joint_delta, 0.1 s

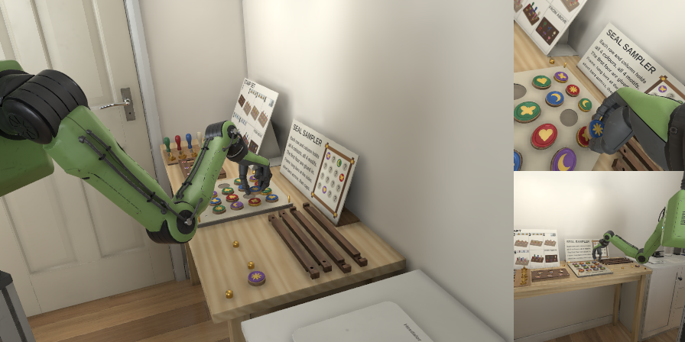R joints 21 17 101 -89 27, 569 -301 67, -1 0 -100, 88 -48 -1, 33, tips 14 21 125, 24 69 126, 6 69 126, -10 43 56. Torso joints 688. Base. Camera -363 -783 561, 82 42 -39, 43 -90 -7

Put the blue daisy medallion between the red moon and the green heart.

R522448477527416486t501516497i499492498m500492498r500500500 B500500500
